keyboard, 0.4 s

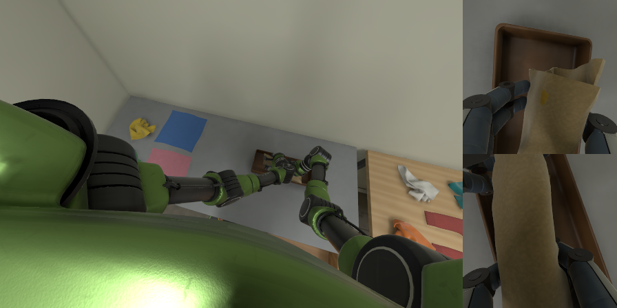R 323 955 337, -30 89 33, 47 -16 87, 0, tips 0 -15 142, 12 -3 144, -12 -3 144. L 223 946 366, -20 94 26, 27 -20 94, 21, tips 0 18 146, 12 -19 147, -12 -21 148. Base. Head 18 66. Camera 1824, 0 91 41, 100 0 0

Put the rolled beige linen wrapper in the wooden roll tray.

R> d3 f1 w9 L> d3 w9 x15
